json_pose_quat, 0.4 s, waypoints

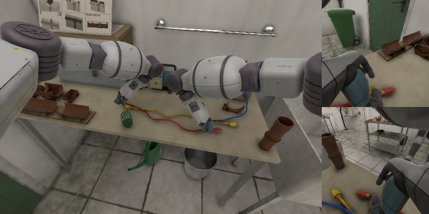R 715 -68 57, 26 -44 -86, -91 -40 -7, 20, tips 24 30 133, 25 87 135, 9 54 93. L 782 390 53, 20 47 -86, 96 -28 7, 20, tips 24 -30 133, 25 -86 135, 9 -54 93. Base. Head 16 43. Camera 223 22 593, 70 20 -69, 27 -96 0
{"right": {"position": [0.715, -0.068, 0.057], "rotation": [0.117, 0.801, -0.536, 0.240], "gripper": 0.020, "thumb": [0.024, 0.030, 0.133], "index": [0.025, 0.087, 0.135], "middle": [0.009, 0.054, 0.093]}, "left": {"position": [0.782, 0.390, 0.053], "rotation": [0.131, -0.767, -0.585, -0.230], "gripper": 0.020, "thumb": [0.024, -0.030, 0.133], "index": [0.025, -0.086, 0.135], "middle": [0.009, -0.054, 0.093]}, "base": [0.000, 0.000, 0.000], "head": [0.271, 0.756]}

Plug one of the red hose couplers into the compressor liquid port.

{"right": {"position": [0.723, -0.089, 0.042], "rotation": [0.117, 0.803, -0.534, 0.238], "middle": [0.008, 0.054, 0.093]}, "left": {"position": [0.792, 0.408, 0.039], "rotation": [0.134, -0.759, -0.594, -0.229], "thumb": [0.023, -0.030, 0.133]}}
